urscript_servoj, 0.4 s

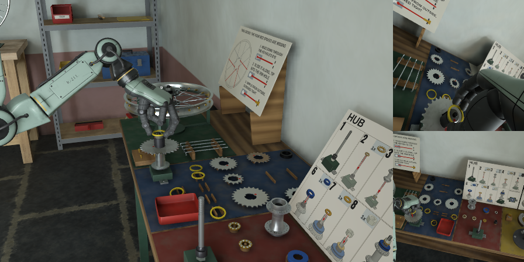R joints -25 -10 130 -27 -91 37, 464 89 151, 2 -3 -100, 94 -34 3, 34, tips 19 29 148, 30 82 150, 8 81 150, -14 52 67. Torso joints 755. Base. Camera 402 -979 586, 15 91 -38, 99 -16 -1
servoj([-0.4344, -0.1704, 2.2632, -0.4700, -1.5830, 0.6425])
rq_move(180)
set_thumb([0.019, 0.029, 0.148])
set_index([0.030, 0.082, 0.150])
set_middle([0.008, 0.081, 0.150])
set_ring([-0.014, 0.052, 0.067])
set_torso([0.755])
set_base([0.000, 0.000, 0.0000])

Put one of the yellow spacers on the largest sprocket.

servoj([-0.4330, -0.1609, 2.2546, -0.4655, -1.5975, 0.6467])
rq_move(213)
set_thumb([0.019, 0.036, 0.147])
set_index([0.030, 0.080, 0.149])
set_middle([0.008, 0.078, 0.149])
set_ring([-0.014, 0.051, 0.068])
set_base([0.000, 0.000, 0.0002])
